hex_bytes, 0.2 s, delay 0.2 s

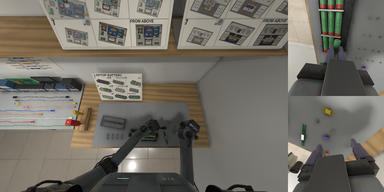R 314 860 42, 0 100 0, 70 0 71, 94. L 64 885 4, -2 98 -20, 12 20 97, 17. Base. Head 0 69. Camera 947, 0 93 36, 100 0 0

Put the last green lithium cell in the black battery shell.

80080080080080080000080280680B8068067EFFFF800800800800800
